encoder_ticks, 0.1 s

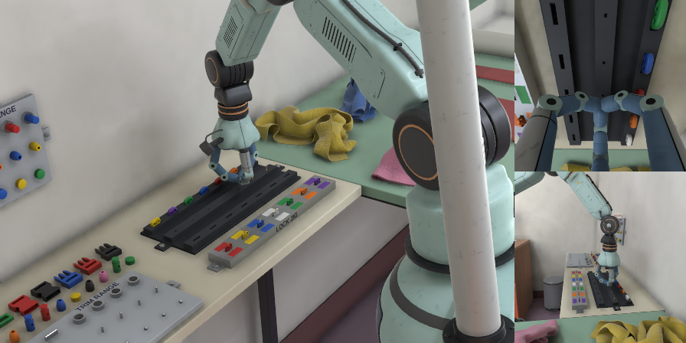R joints 36 49 84 7 40 5, 445 -349 33, 0 0 -100, 69 -72 1, 0, tips 0 -6 133, 7 5 133, -5 4 132. Torso joints 277. Base. Camera -176 1067 855, 34 -82 -46, -94 -34 -7
2461,2609,3002,2127,2508,2104,0,0,-6,133,7,5,133,-5,4,132,277,0,0,2048

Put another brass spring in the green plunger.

2469,2576,3062,2132,2483,2089,0,0,0,128,-2,-2,125,2,-1,125,277,0,0,2048
